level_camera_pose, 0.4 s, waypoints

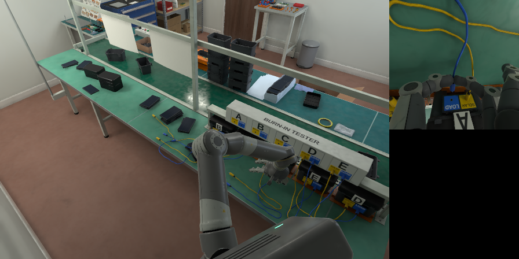R 385 1068 772, 4 96 28, -78 -14 61, 0, tips 0 -14 159, 30 111 168, 0 8 161, -30 111 167. Base. Camera 1868, -2 68 74, 100 3 0
R596767443504596528422486561000t500500500i500500500m500500500r500500500 B500500500

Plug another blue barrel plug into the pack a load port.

R598768445505596529421486560000t500503498i500498501m500494497r500498502 B500500499
